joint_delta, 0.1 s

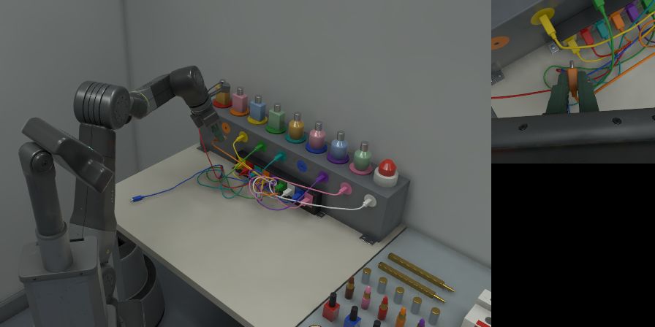R joints 29 31 68 -21 65 55, 515 -404 169, 8 -42 -90, -98 -21 1, 11. Torso joints 333. Base. Camera -969 -167 1068, 81 -18 -55, -20 -98 2

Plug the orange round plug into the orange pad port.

R490521475549452348489 B500500500
